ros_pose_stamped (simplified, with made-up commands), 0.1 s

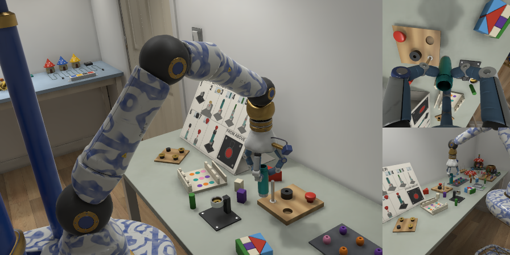R 487 241 940, 0 0 -100, -100 -2 0, 24, tips 0 -23 132, 16 9 132, -16 10 133. Base. Camera 271 -634 1494, 3 92 -40, 99 -8 -9
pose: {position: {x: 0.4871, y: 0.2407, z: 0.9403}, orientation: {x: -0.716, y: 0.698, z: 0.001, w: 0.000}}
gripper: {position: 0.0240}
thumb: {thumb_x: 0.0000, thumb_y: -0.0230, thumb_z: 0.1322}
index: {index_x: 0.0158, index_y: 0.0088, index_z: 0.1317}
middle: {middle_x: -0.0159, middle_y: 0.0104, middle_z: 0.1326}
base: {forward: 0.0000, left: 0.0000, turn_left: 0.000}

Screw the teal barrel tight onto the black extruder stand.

pose: {position: {x: 0.4647, y: 0.2438, z: 0.9499}, orientation: {x: -0.766, y: 0.642, z: 0.000, w: 0.001}}
gripper: {position: 0.0094}
thumb: {thumb_x: 0.0000, thumb_y: -0.0085, thumb_z: 0.1236}
index: {index_x: -0.0024, index_y: -0.0011, index_z: 0.1176}
middle: {middle_x: 0.0039, middle_y: -0.0027, middle_z: 0.1164}
base: {forward: -0.0001, left: 0.0002, turn_left: 0.000}
